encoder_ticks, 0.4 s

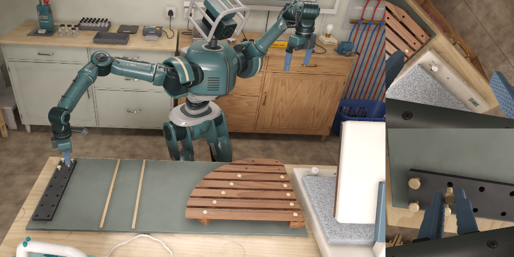R joints 67 127 -98 77 110 -68 49, 42 -729 74, 0 0 -100, 97 -23 0, 15. L joints 152 19 -122 75 -35 102 -135, 414 117 451, 1 0 -100, 0 100 0, 110. Torso joints 408. Base. Camera 1175 -984 952, -66 52 -55, 59 81 5
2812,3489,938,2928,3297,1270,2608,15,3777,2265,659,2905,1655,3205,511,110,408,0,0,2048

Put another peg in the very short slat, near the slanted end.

2764,3547,1054,3094,3277,1226,2614,0,3776,2264,659,2904,1655,3205,511,110,408,0,0,2048
